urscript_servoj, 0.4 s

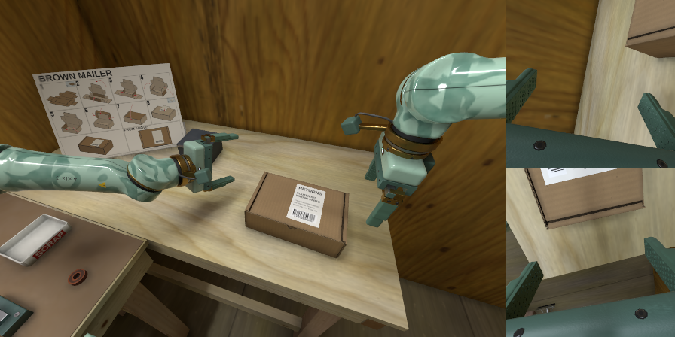R joints 131 28 -122 105 138 -83 2, 469 -133 170, 2 0 -100, 100 -8 2, 110. L joints 95 69 -111 128 -4 -33 22, 530 192 140, 81 -51 -30, -33 3 -94, 110. Torso joints 318. Base. Head 16 42. Camera 154 23 480, 71 20 -68, 28 -96 0
servoj([2.2880, 0.4964, -2.1227, 1.8252, 2.4171, -1.4501, 0.0392]) # right
rq_move(1) # right
servoj([1.6543, 1.1995, -1.9336, 2.2258, -0.0617, -0.5680, 0.3912]) # left
rq_move(1) # left
set_torso([0.318])
set_base([0.000, 0.000, 0.0000])
set_head([0.2803, 0.7409])

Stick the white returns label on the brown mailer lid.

servoj([2.3222, 0.5901, -2.1364, 1.8284, 2.4498, -1.5264, -0.0157]) # right
rq_move(0) # right
servoj([1.6510, 1.1992, -1.9327, 2.2253, -0.0644, -0.5692, 0.3931]) # left
rq_move(0) # left
set_base([0.000, 0.000, -0.0001])
